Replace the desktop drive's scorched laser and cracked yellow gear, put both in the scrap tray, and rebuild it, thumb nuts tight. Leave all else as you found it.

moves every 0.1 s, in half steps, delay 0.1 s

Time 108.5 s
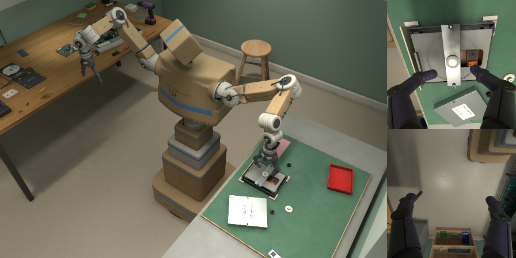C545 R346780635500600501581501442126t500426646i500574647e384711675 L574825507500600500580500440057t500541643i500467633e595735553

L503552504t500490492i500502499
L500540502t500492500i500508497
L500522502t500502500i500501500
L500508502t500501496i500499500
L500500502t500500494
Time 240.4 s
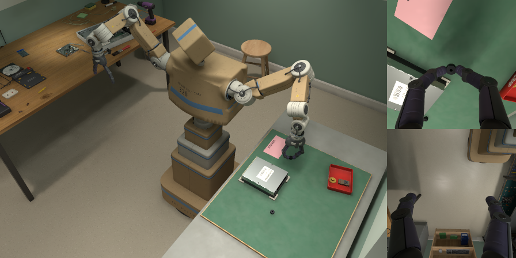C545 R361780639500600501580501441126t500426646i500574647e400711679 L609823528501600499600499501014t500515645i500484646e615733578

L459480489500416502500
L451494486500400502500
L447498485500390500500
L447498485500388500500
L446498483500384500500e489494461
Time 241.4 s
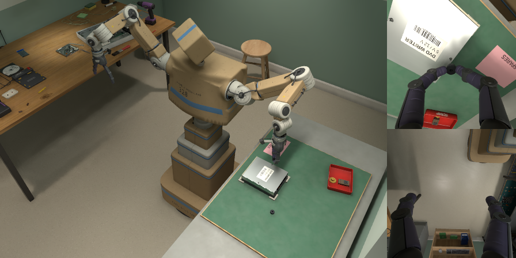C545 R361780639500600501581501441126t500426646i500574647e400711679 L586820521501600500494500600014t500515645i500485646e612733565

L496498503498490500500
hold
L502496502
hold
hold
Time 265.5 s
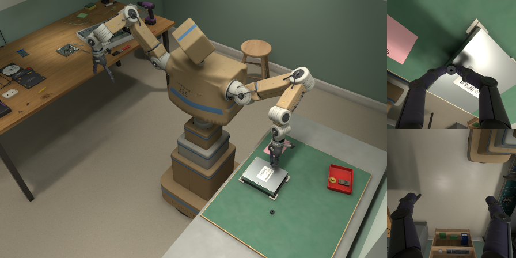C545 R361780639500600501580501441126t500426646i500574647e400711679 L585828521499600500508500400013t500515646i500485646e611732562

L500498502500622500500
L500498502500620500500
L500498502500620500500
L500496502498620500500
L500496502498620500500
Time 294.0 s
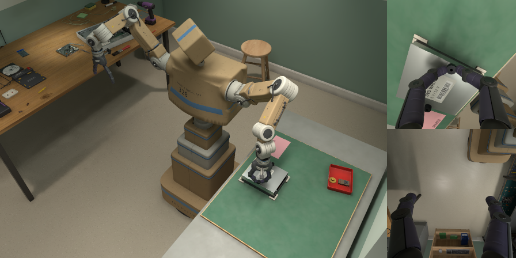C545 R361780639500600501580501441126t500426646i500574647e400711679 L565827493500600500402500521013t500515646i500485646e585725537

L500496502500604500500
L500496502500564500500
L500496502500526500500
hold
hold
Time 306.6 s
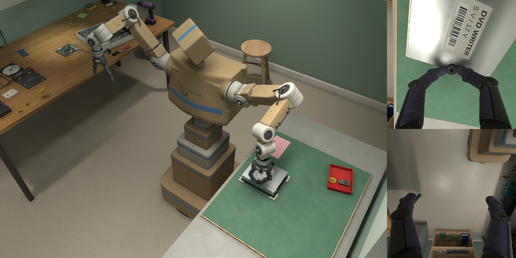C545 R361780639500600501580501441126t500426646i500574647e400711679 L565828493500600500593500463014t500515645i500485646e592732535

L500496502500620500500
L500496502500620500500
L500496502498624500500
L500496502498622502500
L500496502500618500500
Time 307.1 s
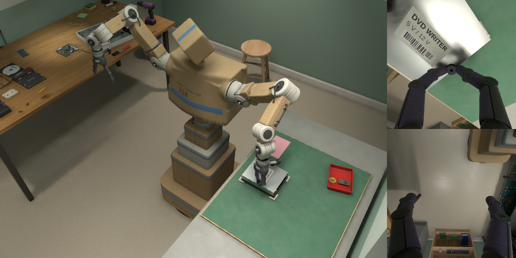C545 R361780639500600501581501441126t500426646i500574647e400711679 L565828493500600500512500401014t500515645i500485646e587727536

L500496502500620500500e486492499
L498496502500622500500
L500496502500620500500e502502500
L500496502500620500500
L500496502500622500500e502502500
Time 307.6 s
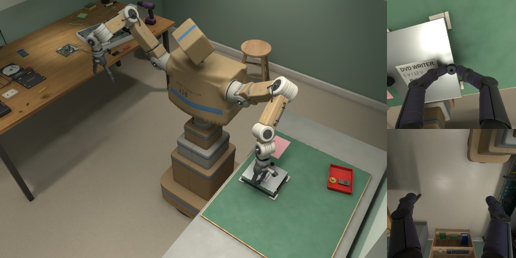C545 R361780639500600501581501441126t500426646i500574647e400711679 L565828493500600500420500441014t500515645i500485646e584725536

L501496504500622500500
L501496504500620502500e504502499
L501496504500618500500
L500496502500616500500e494496499
L500496502500600500500
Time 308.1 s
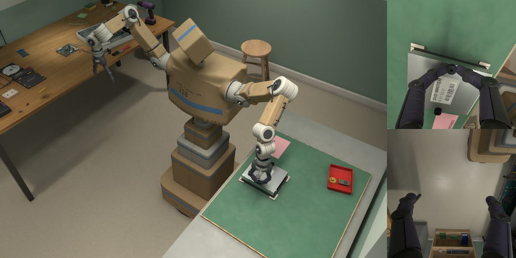C545 R361780639500600501580501441126t500426646i500574647e400711679 L565828493500600500409500542013t500515645i500485646e585725536

L500496502500562502500
hold
hold
hold
Lt500495498i500507498
L501494504500490500500t500499500i500501500
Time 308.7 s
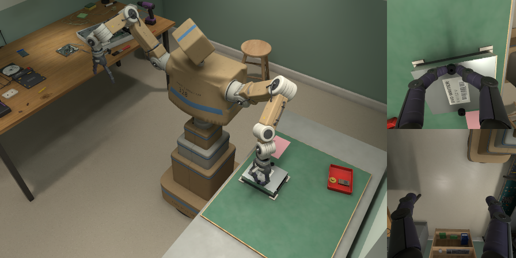C545 R361780639500600501580501441126t500426646i500574647e400711679 L565828493500600500431500572014t500515645i500485646e583724537

L501494504500456500500t500502500i500498500
L500496502500420500500t500503500i500497500
L500496502500394498500
L500498502500384498500
L500498502500378500500
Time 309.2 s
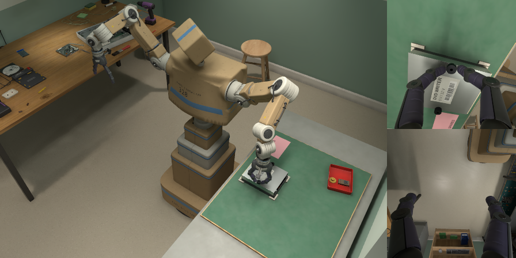C545 R361780639500600501581501441126t500426646i500574647e400711679 L565827493500600500402500522020t500519645i500482646e586725536

L500498502500378500500t500501500i500499500
L500496502500380500500t500502500i500498500
L500498502500380500500
L500498502500380500500
L500498502500376498500
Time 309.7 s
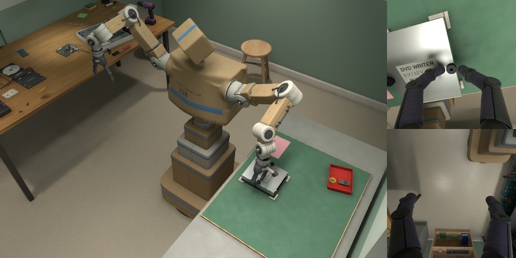C545 R361780639500600501580501441126t500426646i500574647e400711679 L565828493500600500434500425024t500521645i500480646e591730536

L500496502500380498500
L500496502500376500500
L501498504500380500500
L501498504500378500500
L500498502500378500500
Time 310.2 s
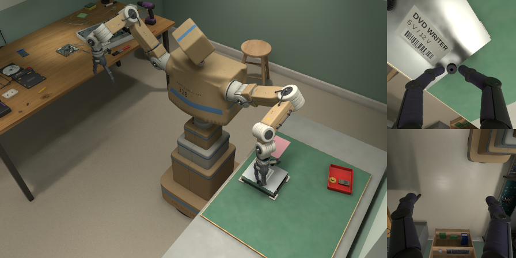C545 R361780639500600501580501441126t500426646i500574647e400711679 L565828494500600500534500406024t500521645i500480646e594735535

L500496502500378500500
L502498502500380500500
L500498502500380500500e499504496
L500498502500380500500e495496497
L501496504500378500500
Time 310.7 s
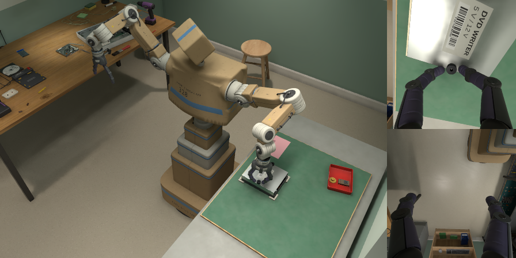C545 R361780639500600501580501441126t500426646i500574647e400711679 L565828493500600500599500485024t500521645i500480646e596739534

L500496502500378500500e496496499
L500496502500378502500
L500498502500378500500e498502498
L500498502500380500500e496494501
L500498502500380500500
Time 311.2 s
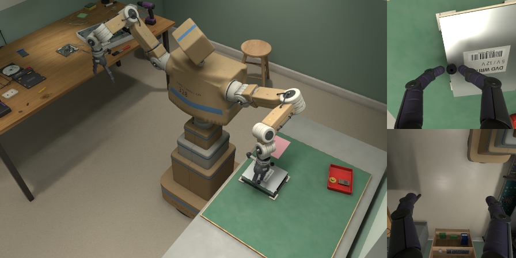C545 R361780639500600501581501441126t500426646i500574647e400711679 L565828493500600500561500580024t500521645i500480646e596739534

L500496502500380500500
L501498504500386500500
L503498504500398500500e502506498
L500496502498436500500
L500496502500476500500
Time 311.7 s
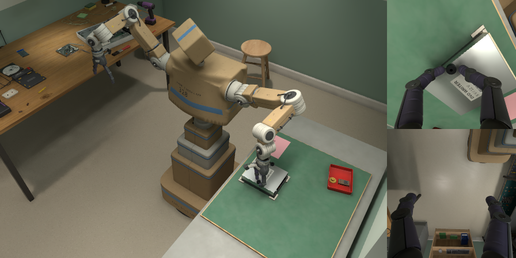C545 R361780639500600501581501441126t500426646i500574647e400711679 L565828493500600500469500595024t500521645i500480646e597741533

L498496502500496500500
hold
hold
L503498504500502500500t500496500i500504500
L503498504500504500500
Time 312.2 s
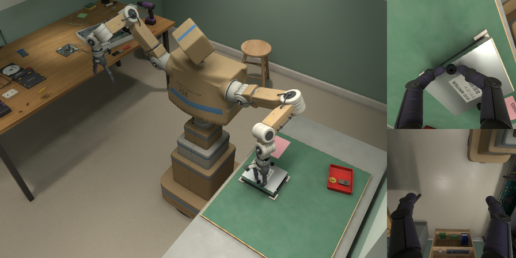C545 R361780639500600501580501441126t500426646i500574647e400711679 L565827493500600500465500593024t500521645i500480646e597740533

L500498502500506500500i500504500
L500498502500512500500t500496500i500504500
L500498502498544500500t500501500i500501500
L500496502498580500500t500490496i500516493
L500496502500606500500t500480490i500531484
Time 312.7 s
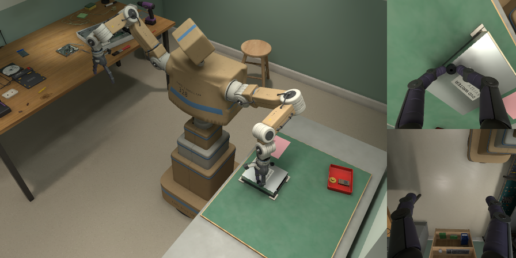C545 R361780639500600501581501441126t500426646i500574647e400711679 L565828493500600500485500599018t500517646i500483647e597740534

L501498504500618500500t500472485i500539475
L500496502500622500500t500474486i500537477e484476503
L500496502500620500500t500474486i500537477
L500496502500622500500
L500496502500622500500
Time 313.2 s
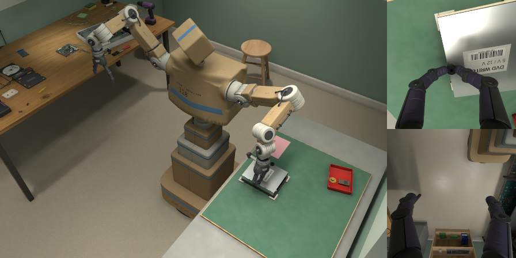C545 R361780639500600501581501441126t500426646i500574647e400711679 L565828493500600500577500564012t500514645i500486645e594735535

L500496502500622500500
L500496502500620500500
L500496502500620500500
L500496502500622500500
L500496502500620500500e478476502
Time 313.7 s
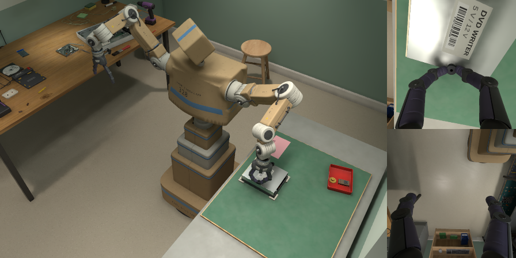C545 R361780639500600501581501441126t500426646i500574647e400711679 L565828493500600500596500473012t500514645i500486645e591731535

L500494502498622500500
L500494502498622500500
L500496502500622500500
L500496502500616500500
L500496502500604500500e492494501
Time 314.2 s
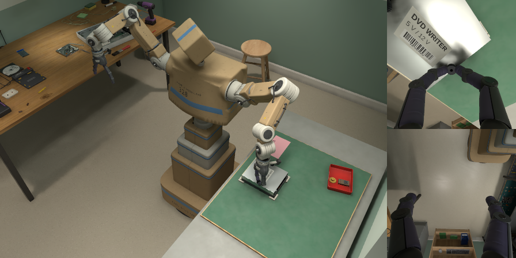C545 R361780639500600501580501441126t500426646i500574647e400711679 L565828493500600500522500403012t500514644i500486645e586726536

L501496504498592500500
L501496504500582500500
L500494502500578500500e498498498
L500494502500576500500e504504497
L501496504498574500500
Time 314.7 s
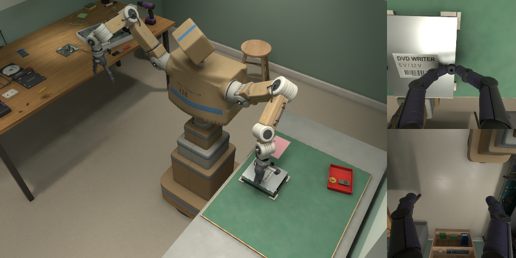C545 R361780639500600501580501441126t500426646i500574647e400711679 L565828493500600500440500420012t500514645i500486645e584725536

L501496504500574500500e498500498
L500494502500576500500e502504498
L500496502500576500500
L500496502500576500500
L501496504500576500500e500502498
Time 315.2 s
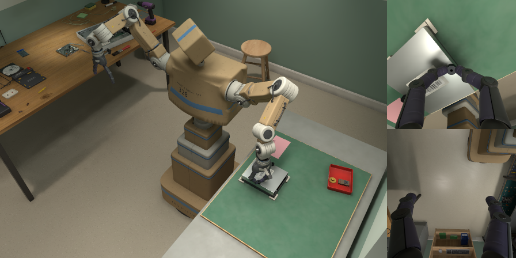C545 R361780639500600501581501441126t500426646i500574647e400711679 L565828493500600500403500474012t500514645i500486645e585725536

L500496502500576500500
L500496502500576500500
L500494502500574500500
L500494502500572500500e506504499
L500496502500556502500
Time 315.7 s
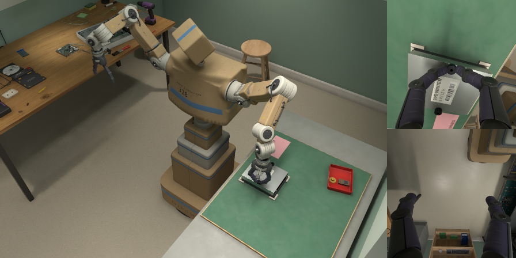C545 R361780639500600501580501441126t500426646i500574647e400711679 L565828493501600500408500539012t500514645i500486645e583724536

L500496502498538502500
L501496504498528500500
L500496502500490500500
L500498502502480500500
hold
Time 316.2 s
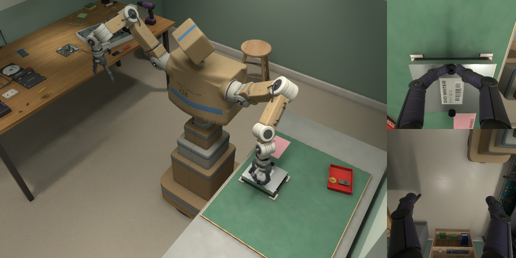C545 R361780639500600501580501441126t500426646i500574647e400711679 L565828493500600500416500554012t500514645i500486645e585725536

L500496502
hold
Lt500485493i500523489
Lt500499499i500502499
Lt500502500i500498500
Lt500504500i500496500
Lt500509500i500491500
Lt500514501i500486501
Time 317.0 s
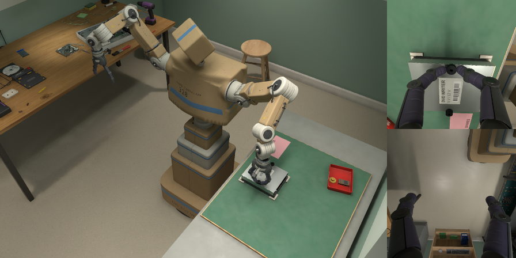C545 R361780639500600501580501441126t500426646i500574647e400711679 L565828493500600500415500553019t500518645i500483646e585725536

Lt500510501i500489501
Li500494501
hold
hold
L501488504
L501470504
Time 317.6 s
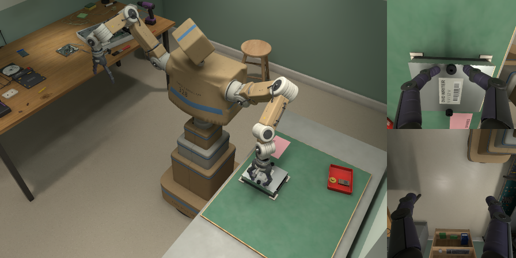C545 R361780639500600501580501441126t500426646i500574647e400711679 L565828493500600501415500553042t500529646i500471647e585725536

L500450512498488500500e508484523
L498434525498464500500e522484535
L494430538500444500500e531490539
L494430548502432500500e531494539
L494438548502434500500e523492537
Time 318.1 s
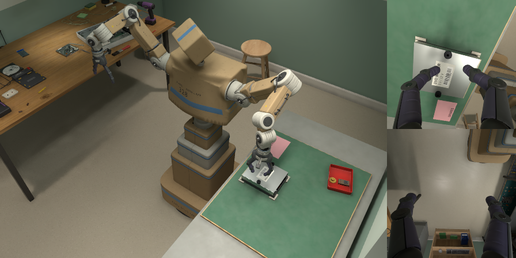C545 R361780639500600501581501441126t500426646i500574647e400711679 L564814499499600499404500528042t500529646i500471647e590722544

L495450540502444500500e512488530
L497466529502462500500e503488518
L499482514502482500500e499494506
hold
L500500502
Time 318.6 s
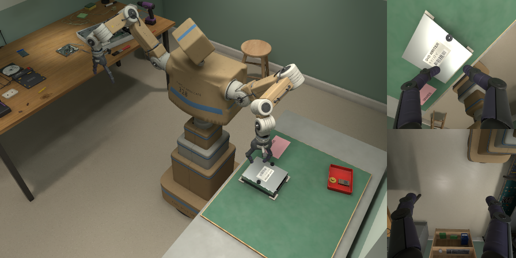C545 R361780639500600501580501441126t500426646i500574647e400711679 L563805506500600500400500493042t500529646i500471647e594720551

hold
hold
hold
hold
hold
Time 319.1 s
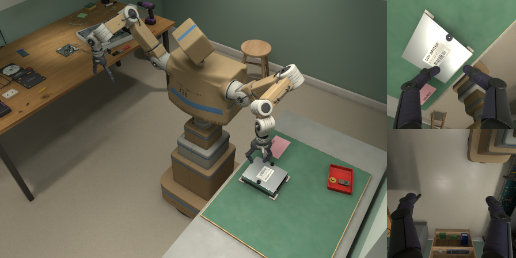C545 R361780639500600501581501441126t500426646i500574647e400711679 L563805506500600500400500494042t500529646i500471647e594720551

hold
hold
hold
hold
hold
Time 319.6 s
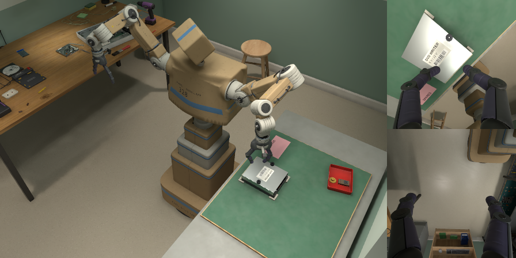C545 R361780639500600501581501441126t500426646i500574647e400711679 L563806506500600500400500494042t500529646i500471647e594720551

done
